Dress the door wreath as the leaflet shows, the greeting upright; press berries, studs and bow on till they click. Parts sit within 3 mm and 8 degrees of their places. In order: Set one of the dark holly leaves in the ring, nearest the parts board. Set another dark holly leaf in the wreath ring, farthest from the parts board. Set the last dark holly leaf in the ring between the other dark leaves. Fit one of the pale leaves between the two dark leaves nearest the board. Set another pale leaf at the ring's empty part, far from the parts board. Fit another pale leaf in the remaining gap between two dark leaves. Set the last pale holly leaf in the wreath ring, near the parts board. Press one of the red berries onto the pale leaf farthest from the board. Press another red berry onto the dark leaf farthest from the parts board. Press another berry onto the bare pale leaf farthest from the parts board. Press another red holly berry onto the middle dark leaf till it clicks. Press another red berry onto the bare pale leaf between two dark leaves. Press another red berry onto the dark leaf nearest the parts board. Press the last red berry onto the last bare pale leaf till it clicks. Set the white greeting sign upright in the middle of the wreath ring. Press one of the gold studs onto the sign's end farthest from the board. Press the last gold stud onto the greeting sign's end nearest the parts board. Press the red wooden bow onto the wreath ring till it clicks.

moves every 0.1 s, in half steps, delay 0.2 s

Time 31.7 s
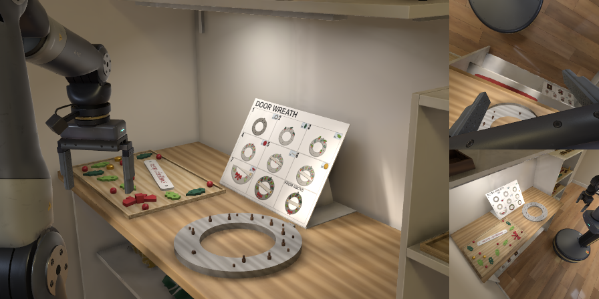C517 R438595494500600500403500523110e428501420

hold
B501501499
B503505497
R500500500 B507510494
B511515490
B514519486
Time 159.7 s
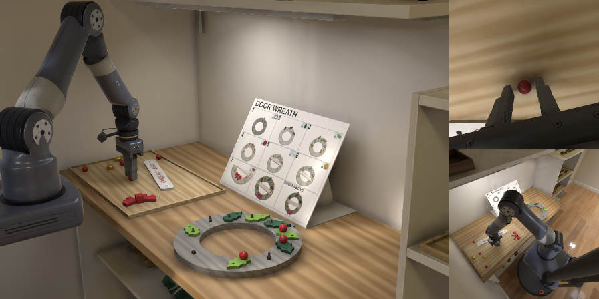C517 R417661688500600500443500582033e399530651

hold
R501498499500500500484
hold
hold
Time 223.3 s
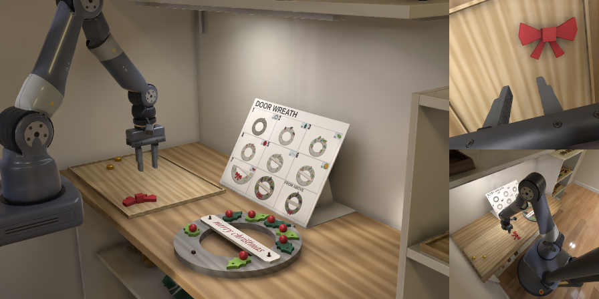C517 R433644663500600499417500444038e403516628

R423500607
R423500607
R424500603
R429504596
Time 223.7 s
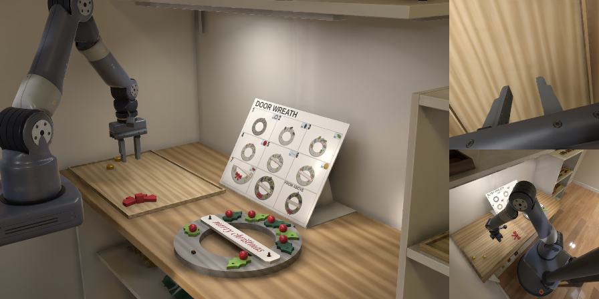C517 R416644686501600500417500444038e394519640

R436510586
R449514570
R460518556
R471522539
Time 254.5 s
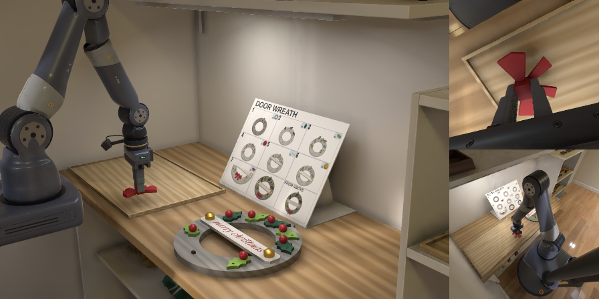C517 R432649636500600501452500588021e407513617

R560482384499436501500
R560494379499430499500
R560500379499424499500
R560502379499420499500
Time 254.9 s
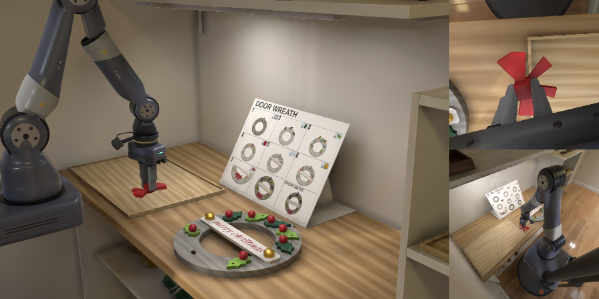C517 R444644613500600501418499557021e409510602

R562502380499422499500
R562502380499422499500
R560502379497424500500
R560502382499428499500
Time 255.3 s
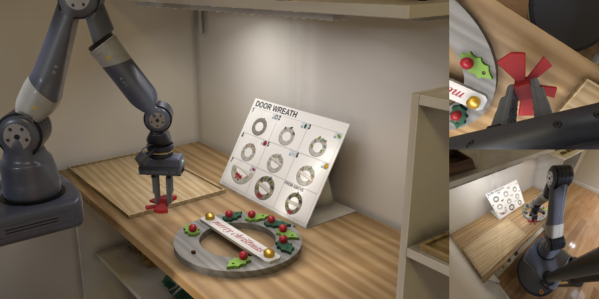C517 R456644591500600501400500510021e414512592

R557506390499438499500
R552510401499450499500
R540514418499462499500
R533518434499472499490
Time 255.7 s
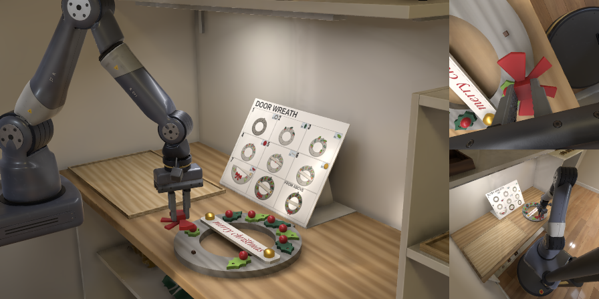C517 R468644566500600501408500461021e421517579

R526522452499482499500
R517522466497490500500
R509520480
R504516493500500500500
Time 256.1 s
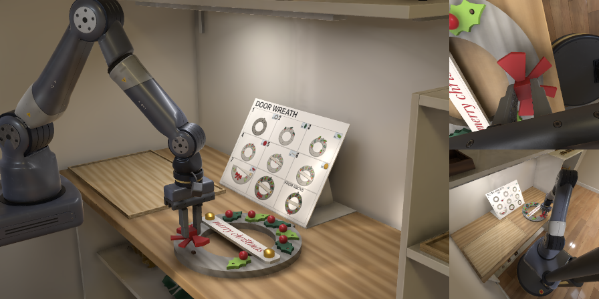C517 R475649552500600500417500444021e428524569

R501512499
R499508501
hold
hold
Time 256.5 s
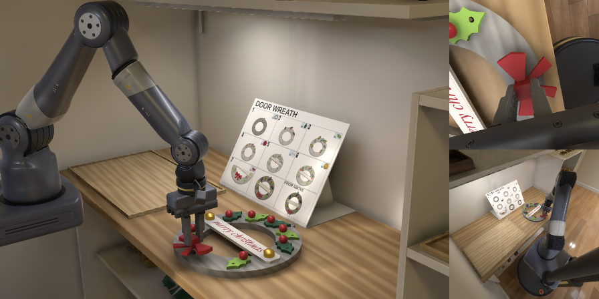C517 R476652551500600500417500444021e430526568

hold
R499500501
R497506503
R497508503
R499508501
R500506500
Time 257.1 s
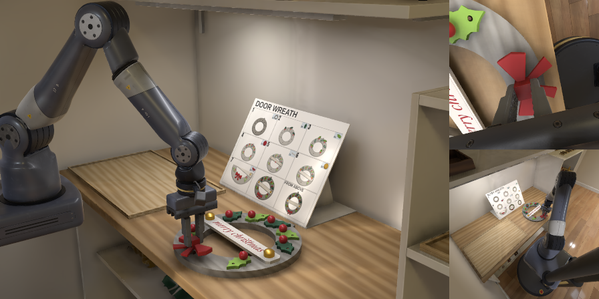C517 R476653552500600500417500444021e430527568

R499506499
R497506500
R499508501
R499506501
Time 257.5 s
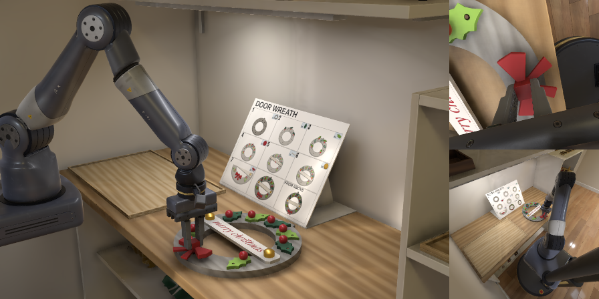C517 R476655551500600500417500444021e431528568

hold
hold
hold
R500504500
R500508500
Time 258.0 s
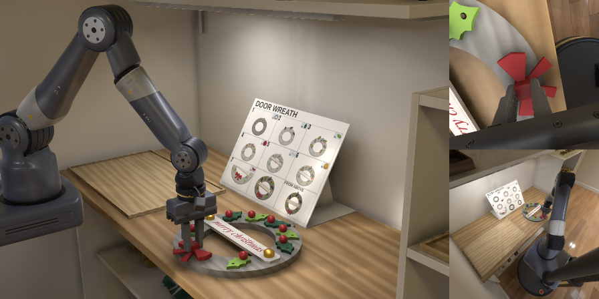C517 R476656552500600500417500444021e432528568

R500512500
R499514501
R500514500
R500512500
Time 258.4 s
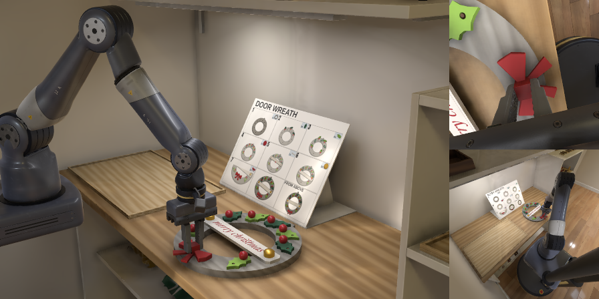C517 R476657552500600500417500444021e432529568

R500506500
R500502500
R500500500
hold
hold
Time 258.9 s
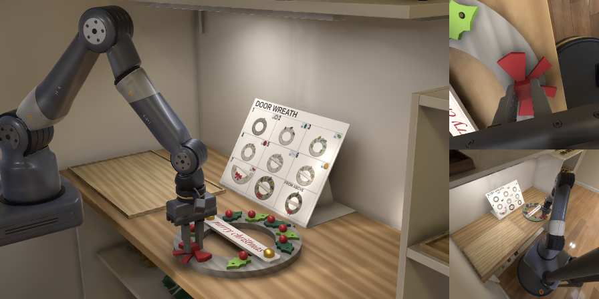C517 R476657552500600500417500444021e432529568

R500500500500500500511
hold
hold
hold
hold
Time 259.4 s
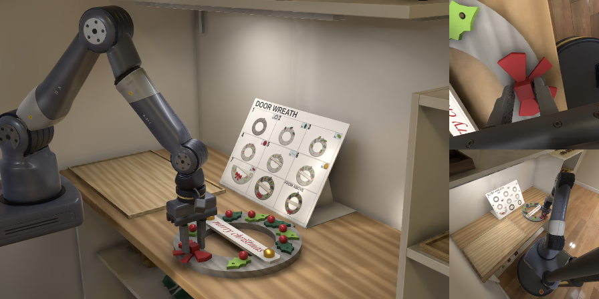C517 R476657552500600500417500444032e432529567

hold
R497484500
R497466500
R500446500
R500432500500500500540
R499414499500500500540
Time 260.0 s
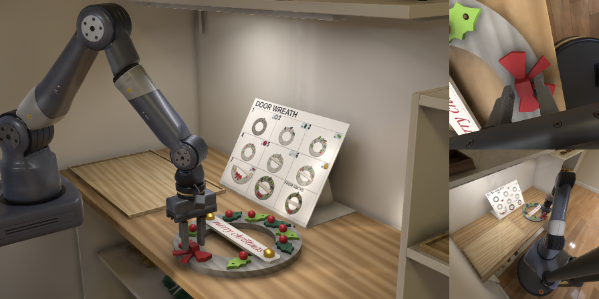C517 R476652552500600500417500444032e429525569

R497404497500500500540
R496406499500500500540
R493416496500500500540
R487432493500500500540
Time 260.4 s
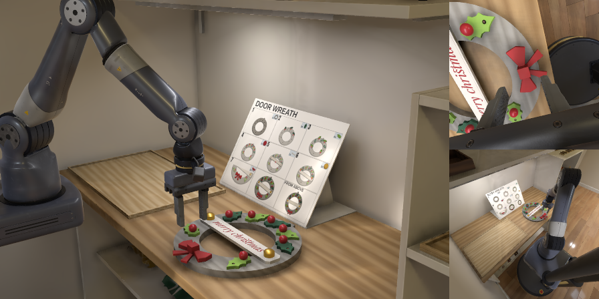C517 R475633551500600500417500444059e417516573

R483448489500500500538
R479470487
R476490484
R480500489
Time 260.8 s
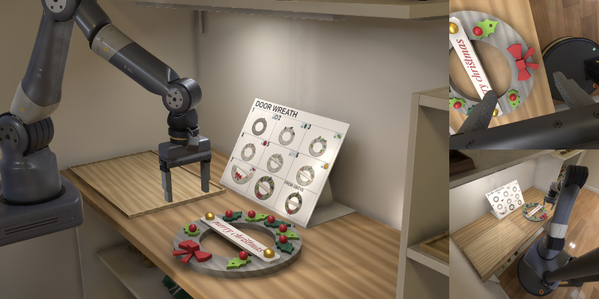C517 R472619549501600500417500444095e409511574

R486500491
R493500496
hold
R499500501
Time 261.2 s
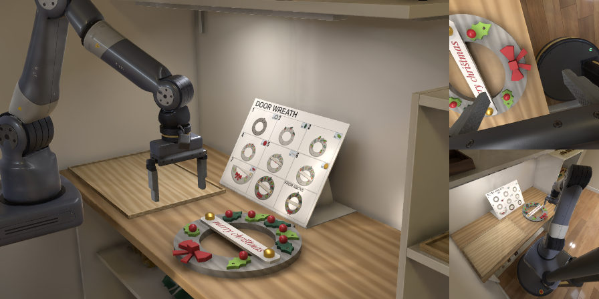C517 R469619547500600500417500444110e408510574

hold
hold
hold
hold
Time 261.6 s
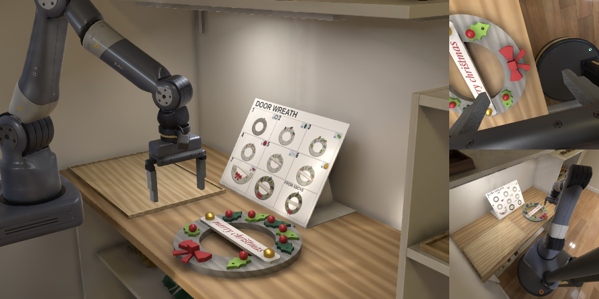C517 R469619547500600500417500444110e408510574

hold
hold
hold
hold
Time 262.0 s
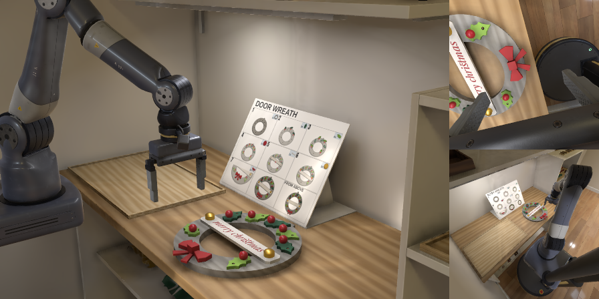C517 R469619547500600500417500444110e408510574

done
